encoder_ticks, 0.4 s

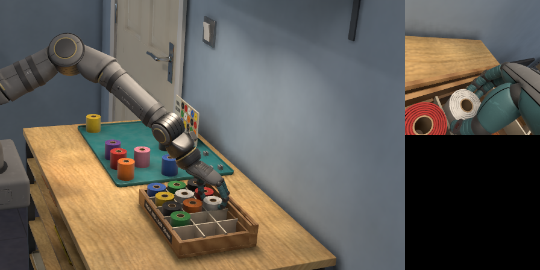R joints -4 56 -44 83 63 21 -5, 596 -263 63, 22 14 -97, 54 -84 0, 43, tips 13 10 104, 18 66 105, 3 65 105. Torso joints 573. Base. Camera -61 -1634 803, 38 85 -35, 92 -39 7
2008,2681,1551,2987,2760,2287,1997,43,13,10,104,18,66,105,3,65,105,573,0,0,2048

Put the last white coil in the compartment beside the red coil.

2007,2681,1550,2987,2759,2288,1998,50,12,7,104,18,70,105,3,69,105,573,0,0,2048
